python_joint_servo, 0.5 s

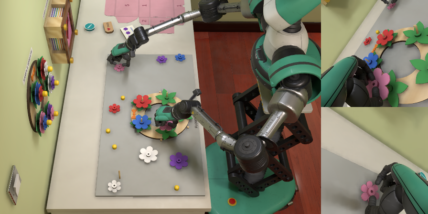R joints 60 34 -67 57 40 -49 45, 660 -277 25, 0 1 -100, 98 -21 0, 15, tips 17 26 106, 17 68 108, 6 44 74, -10 40 66, -21 39 60. L joints 72 56 -94 116 43 -46 45, 450 115 76, 0 1 -100, -86 52 0, 7, tips 17 -30 106, 18 -60 107, 7 -43 71, -10 -40 63, -22 -40 57. Torso joints 328. Base. Camera 521 1194 1491, -3 -64 -77, -100 1 2
right.servo_j([1.043, 0.586, -1.171, 1.002, 0.696, -0.849, 0.784])
right.gripper.move(0.015)
right.move_thumb(0.017, 0.026, 0.106)
right.move_index(0.017, 0.068, 0.108)
right.move_middle(0.006, 0.044, 0.074)
right.move_ring(-0.010, 0.040, 0.066)
right.move_little(-0.021, 0.039, 0.060)
left.servo_j([1.254, 0.984, -1.647, 2.023, 0.756, -0.809, 0.779])
left.gripper.move(0.007)
left.move_thumb(0.017, -0.030, 0.106)
left.move_index(0.018, -0.060, 0.107)
left.move_middle(0.007, -0.043, 0.071)
left.move_ring(-0.010, -0.040, 0.063)
left.move_little(-0.022, -0.040, 0.057)
torso.move(0.328)
base.move(0.000, 0.000, 0.000)

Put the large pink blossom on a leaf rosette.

right.gripper.move(0.016)
right.move_middle(0.006, 0.044, 0.075)
left.servo_j([1.227, 0.971, -1.643, 2.040, 0.698, -0.837, 0.845])
left.gripper.move(0.006)
left.move_thumb(0.017, -0.030, 0.105)
left.move_index(0.018, -0.058, 0.107)
left.move_middle(0.006, -0.043, 0.070)
left.move_little(-0.021, -0.040, 0.057)
